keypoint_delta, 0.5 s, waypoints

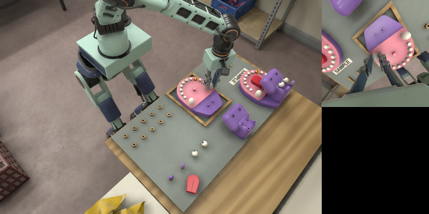R 210 786 610, 0 100 0, -93 0 -36, 21. Base. Camera 865, 0 85 53, 100 0 0

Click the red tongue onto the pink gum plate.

R500500500514500504485500494 B500500500
